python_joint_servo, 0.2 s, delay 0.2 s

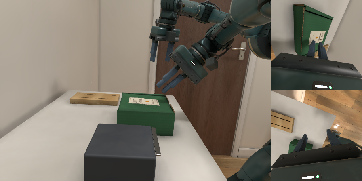R joints 118 47 -109 103 -81 91 -69, 468 -245 180, 10 -15 -98, -85 -53 0, 66. L joints 98 15 -102 113 -130 86 14, 479 -4 115, 70 0 -72, 72 1 70, 12. Torso joints 314. Base. Camera 556 578 243, 1 -97 -24, -100 -2 5
right.servo_j([2.057, 0.818, -1.899, 1.805, -1.412, 1.595, -1.205])
right.gripper.move(0.066)
left.servo_j([1.713, 0.254, -1.786, 1.974, -2.274, 1.507, 0.249])
left.gripper.move(0.012)
torso.move(0.314)
base.move(0.000, 0.000, 0.000)

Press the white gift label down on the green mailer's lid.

left.servo_j([1.669, 0.234, -1.745, 1.604, -2.110, 1.321, -0.073])
left.gripper.move(0.013)
